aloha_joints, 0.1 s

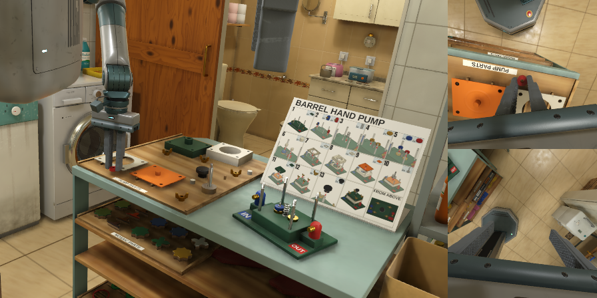R joints 125 58 -98 126 -63 97 -112, 435 -288 497, 0 0 -100, 0 -100 0, 128. L joints 64 103 -142 136 -161 42 -37, 84 481 39, 0 0 -100, -98 22 0, 21. Torso joints 904. Camera 411 -687 530, -1 95 -32, 99 5 11
[1.122, 1.797, -2.487, 2.380, -2.815, 0.736, -0.647, 0.17, 2.173, 1.016, -1.704, 2.192, -1.092, 1.696, -1.956, 1.00, 0.904]

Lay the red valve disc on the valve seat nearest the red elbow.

[1.099, 1.750, -2.315, 2.455, -2.663, 0.857, -0.589, 0.14, 2.170, 1.015, -1.710, 2.192, -1.098, 1.690, -1.958, 1.00, 0.906]
